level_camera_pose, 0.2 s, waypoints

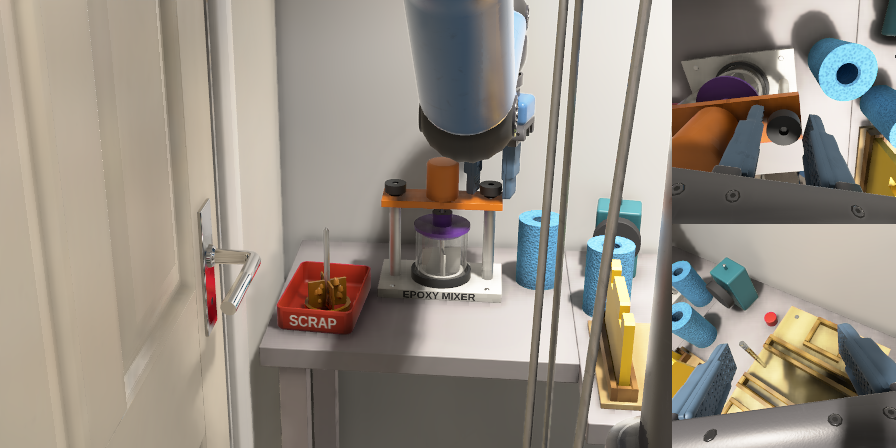R 590 471 1289, -41 63 66, 86 1 52, 94. L 197 522 1382, 0 100 0, 91 0 -41, 38. Base. Camera 666, -1 38 92, 100 1 0
R648618572459563566586501552094 L549630596500600500591500459038 B500500500

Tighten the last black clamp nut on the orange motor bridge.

R647618572 L549630596500600500591500458000
